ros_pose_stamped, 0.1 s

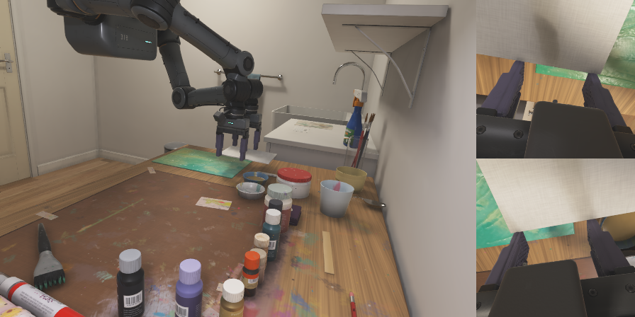R 522 -90 69, 0 -2 -100, 100 0 0, 72. L 521 64 70, -1 2 -100, -100 0 1, 72. Base. Camera 835 -959 332, -30 91 -29, 94 34 8
right_pose: {position: {x: 0.5215, y: -0.0898, z: 0.0688}, orientation: {x: 0.707, y: 0.707, z: -0.008, w: 0.008}}
right_gripper: {position: 0.0720}
left_pose: {position: {x: 0.5214, y: 0.0645, z: 0.0697}, orientation: {x: -0.707, y: 0.707, z: 0.009, w: 0.003}}
left_gripper: {position: 0.0720}
base: {forward: 0.0000, left: 0.0000, turn_left: 0.000}

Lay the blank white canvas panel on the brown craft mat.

right_pose: {position: {x: 0.5217, y: -0.0842, z: 0.0709}, orientation: {x: 0.707, y: 0.707, z: -0.001, w: 0.000}}
left_pose: {position: {x: 0.5215, y: 0.0578, z: 0.0709}, orientation: {x: -0.707, y: 0.707, z: 0.000, w: 0.000}}
left_gripper: {position: 0.0719}
base: {forward: -0.0009, left: -0.0497, turn_left: 0.002}
